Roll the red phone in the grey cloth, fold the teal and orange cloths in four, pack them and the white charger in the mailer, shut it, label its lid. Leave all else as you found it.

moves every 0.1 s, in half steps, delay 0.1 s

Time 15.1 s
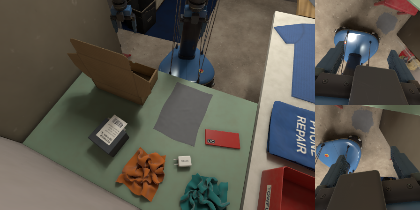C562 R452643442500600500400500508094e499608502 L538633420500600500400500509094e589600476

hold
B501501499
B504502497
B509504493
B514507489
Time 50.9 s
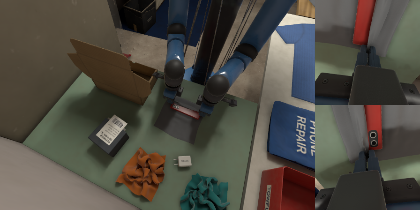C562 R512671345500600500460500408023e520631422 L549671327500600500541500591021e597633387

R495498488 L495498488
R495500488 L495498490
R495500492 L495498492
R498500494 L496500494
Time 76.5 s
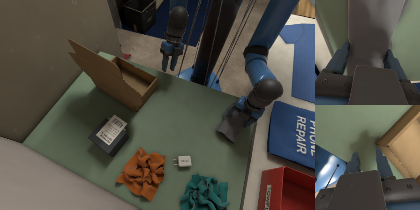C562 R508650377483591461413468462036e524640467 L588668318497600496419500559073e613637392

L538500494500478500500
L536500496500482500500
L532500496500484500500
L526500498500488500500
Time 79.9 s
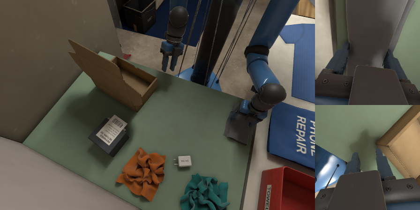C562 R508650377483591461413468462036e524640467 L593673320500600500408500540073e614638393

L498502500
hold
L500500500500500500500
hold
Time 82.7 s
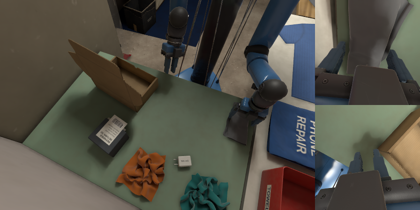C562 R511648372487590457410471466026e524641464 L592669319499600496409500541090e614638394

R518482441489506491500 L491472481486500505500
R521478428489508491500 L486470473486500507500
R523478414487508491500 L482470463484500507500
R524476404487508491500 L479470455484500507500
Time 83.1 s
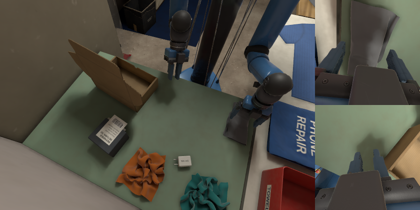C562 R515644355491586450406476474026e523640450 L589661313493598484409500541090e614637392

R524474398489506491500 L477470449484500507500
R525472394487506491500 L474468446484500507500
R525472394487508491500 L472468444484500507500
R523474396487508489500 L472464444484500507500
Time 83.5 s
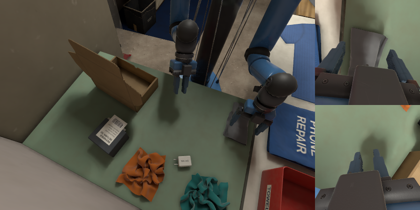C562 R521638332494582443404480482026e524635431 L584655301488595473409500541090e611635385

R522476400487506489500 L472462446484500507500
R520478403489506491500 L472462446485502509500
R518478405489506491500 L472462446485504509500
R516478407489504491500 L474460444484504507500
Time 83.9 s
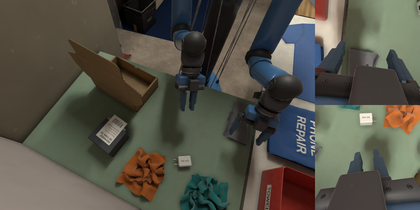C562 R525633310497578437402487488026e525628416 L577647289482591462409500542090e609632378

R516480409489504491500 L472456440484504507500
R516480407489504491500 L470456438484504507500
R516480407489504491500 L468454438485506509500
R514480407489504491500 L468452436485506509500
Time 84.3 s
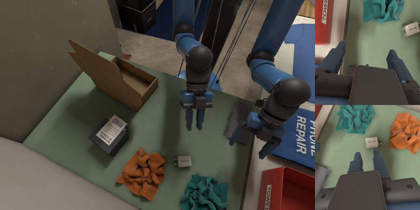C562 R529630292500574432401492491026e526621406 L572638277477586454410500545090e606628371

R514482407489504491500 L468450432484504507500
R512482411489504491500 L466452434484504507500
R509486429492504493500 L473462448486504507500
R507492453494502496500 L482472463490502505500
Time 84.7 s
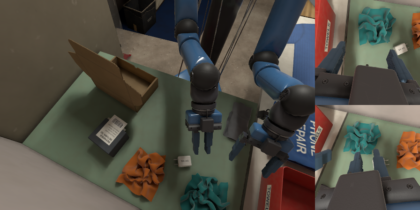C562 R532626271503568427400499495026e527606391 L564627261470578445412500548090e603620360

R505496478496502498500 L493484482
hold
hold
hold
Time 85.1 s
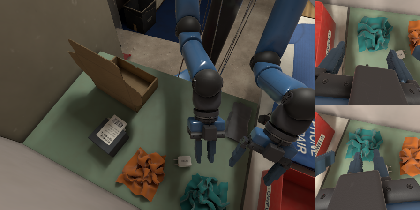C562 R533625268503567426400500496026e527603389 L563625259469577444412500548090e602619359

hold
R498506500e500506500 L500506500e500506500
R500518500e500518500 L500518500e500518500
R500530500e500532500 L500532500e500532500
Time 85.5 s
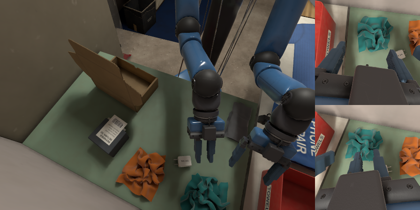C562 R532627268503567426400500496026e527605389 L563627259469577444412500548090e602621359

R500540500e500540500 L500542500e500540500
R500550500e500544502 L500550500e500544504
R500550500e500542502 L500550500e500544504
R500544500e500542500 L500542502e500542502
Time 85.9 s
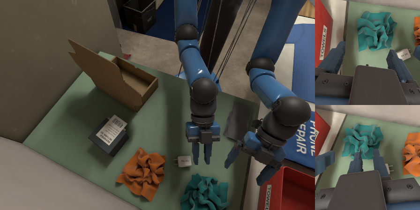C562 R532638268503567426400500496026e527614389 L563638259469577444412500548090e603630359

R500538500e500542500 L500538502e500540500
R500538502e500542500 L500538500e500540498
R500538502e500542500 L500538500e500540498
R500540500e500542500 L500538500e500540500
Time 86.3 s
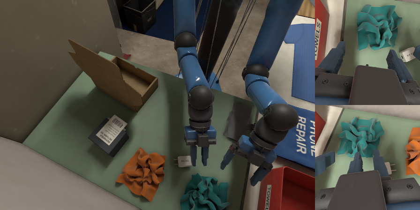C562 R532646268503567426400500496026e527623389 L563647259469577444412500548090e603639359

R500542500e500540500 L500542500e500542500
R500538500e500540500 L500540500e500540500
R500540500e500540500 L500540502e500540500
R500538500e500540500 L500538502e500540500
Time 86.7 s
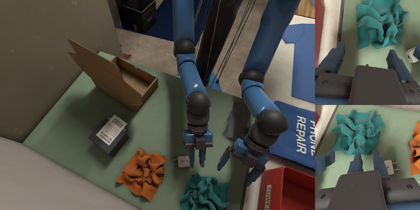C562 R532656267503567426400500496026e527632389 L563656259469577444412500548090e603648359

R500538502e500542500 L500538500e500540498
R500530502e500540500 L500530500e500538496
R500520500e500530498 L500518500e500530496
R500506500 L500506500
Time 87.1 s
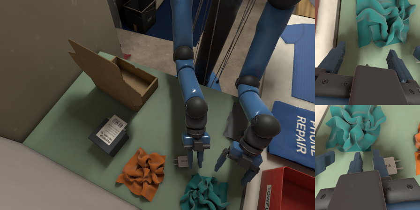C562 R532663268503567426400500496026e527641389 L563663259469577444412500548090e602656359

hold
L500500502
hold
hold
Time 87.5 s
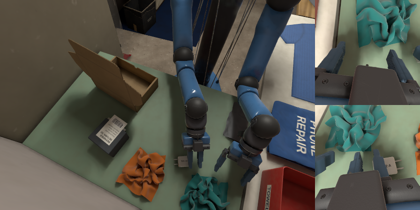C562 R532662268503567426400500496026e527641389 L563663259469577444412500548090e602656359

R502506494 L499504492498500502460
R505510488 L497510486496500502460
R507512482502500500500 L497514480494500502460
R507516480504498500500 L494516476492500505500
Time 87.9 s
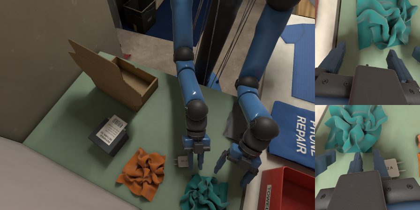C562 R533664265503568426400500496026e527638387 L562665256468575442412500548074e603656359

R507516480 L495514478492500505460
R505516482502500500500 L495514482492500505463
R503514484 L495514484492500505500
R501512486502500502500 L495514488
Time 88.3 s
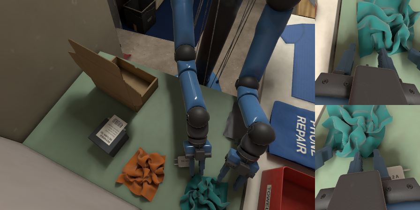C562 R534668261503569428400500496026e528631383 L561668252466570438412500548039e603657359

R501514488 L495512490
R501512490500500500500 L495512492498500500500
R499512492 L498512494
R499510492 L498510496
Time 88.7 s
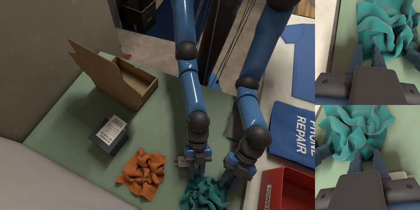C562 R535671258503569428400500496026e528626380 L560671250465570437412500548023e603657359

R500506494 L498506496
R500506498500500500497 L498504498
hold
hold
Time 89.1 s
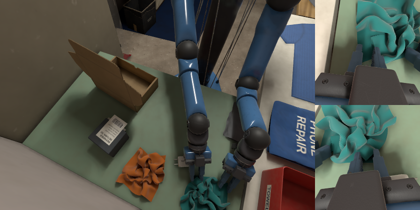C562 R535672257503569428400500496026e528623379 L560672249465569437412500548023e603656359

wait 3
L500502500
hold
L500504500
hold
R500504500
hold
hold
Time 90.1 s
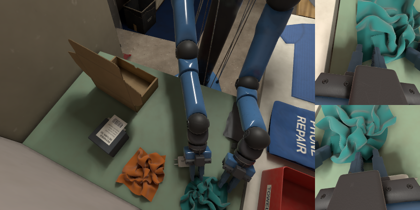C562 R535672257503569428400500496023e528623379 L560672249465569437412500548023e603657359

R500504502 L502504502
R502506504 L502504504
R505506508 L505502508
R507504512 L509504509
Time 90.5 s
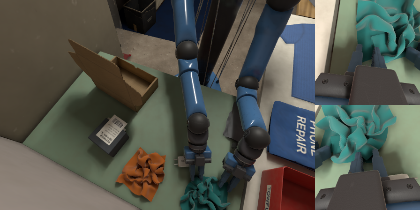C562 R535672258503569428400500496023e528625380 L560672250465569437412500548023e603657360

R509506513 L511504511
R511506513 L509504511
R511506513 L509504511
R511506513 L509504511
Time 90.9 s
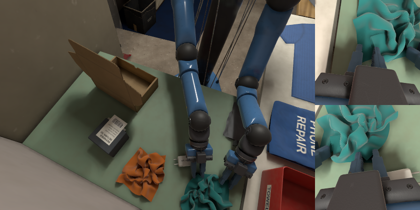C562 R536672260503569428400500496023e529629382 L562672252465569437412500548023e604659361

R509506511 L509504511
R507506510 L506504508
R504506506 L504504504
hold
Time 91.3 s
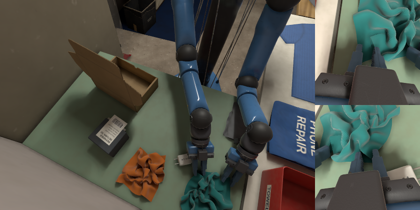C562 R538672262503569427400500496023e530634385 L564672254465569437412500548023e605660363

hold
R502506502502500500490 L500504500502500500490
R502508502502500500490 L500506500502500500490
R502508502502500500490 L500506500500500500490
R502508502502500500493 L500508500
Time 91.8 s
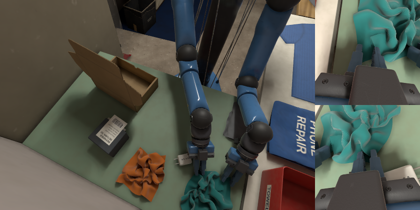C562 R538672263503569428400500496013e530634385 L564672255465569436412500548013e605660363

R500508500502500500493 L500508500502500500493
R500510500502500500493 L500508500502500500493
R500510500502500500493
hold
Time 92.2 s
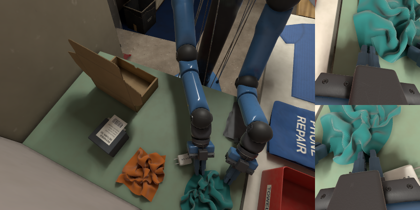C562 R538672263503569427400500496005e530633384 L564672255465569436412500548004e605660363

R502508502502500500495
hold
hold
R500510500
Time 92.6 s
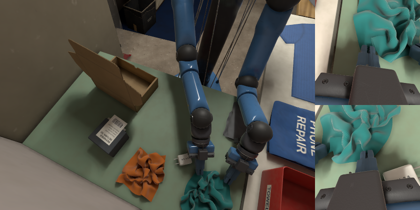C562 R538672263503569427400500496002e530634385 L564672255465569436412500548004e605661363

hold
R500508500
hold
hold
hold
hold
R500510500
hold
hold
R500508500
hold
hold
hold
R500510500
hold
hold
R500508500
hold
L500510498
hold
R500510500 L500508498
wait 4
R500508500
hold
hold
R500510500
hold
hold
R500508500
hold
hold
R500510500
hold
hold
L500510498
R500508500
L500508498
hold
R500510500
hold
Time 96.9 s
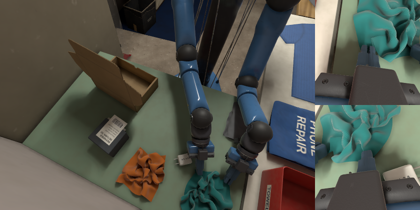C562 R538672263503569427400500496000e530634385 L564672255465569436412500548004e605661363

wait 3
R502500498
R502496500504500500500
hold
hold
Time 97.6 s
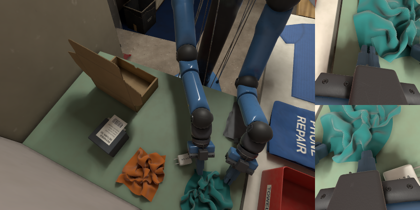C562 R538671263503570429400500496000e530633384 L564672255465569436412500548004e605661363

hold
R504500496502500500540
R506498494502502500540
R507498492500504500540
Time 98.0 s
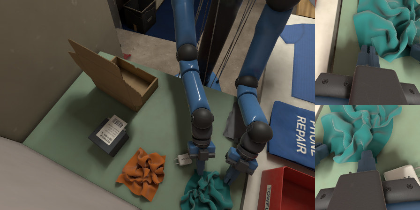C562 R539671262503571429400500497000e530631383 L564672255465569436412500548004e605660363

R507498492500506500540
R505500492502506500540
R504500494502506500529
R504500496
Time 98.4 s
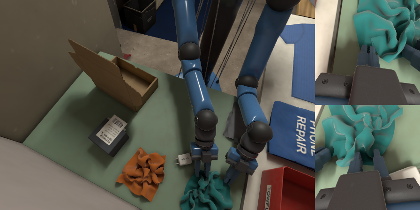C562 R540671261499571429400500501041e532627381 L564672255465569436412500548004e605660363

R502504496500504500500
hold
R500506498
hold
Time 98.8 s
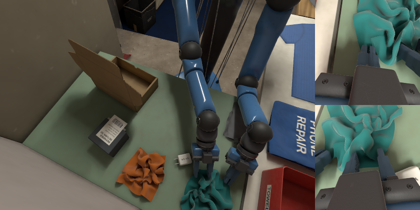C562 R540671260498571429400500503041e533626381 L564672255465569436412500548004e605661363

R500506498
hold
hold
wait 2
R500506500
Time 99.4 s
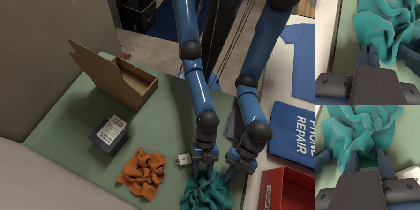C562 R540672260498571429400500503041e533626381 L564672255465569436412500548004e605660363

hold
hold
hold
R500506498502500500490
R500508498502500500490
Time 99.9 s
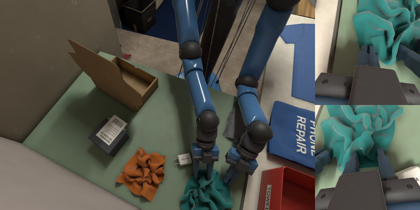C562 R540672260498571429400500503041e533626381 L564672255465569436412500548004e605660363

R500508500502500500490
hold
hold
R500506500500500498490
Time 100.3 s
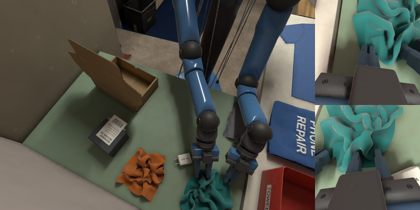C562 R540672260498571430400500503031e533626381 L564672255465569436412500548004e605660363

R500506500500500498490
R500508498502500500479
hold
hold
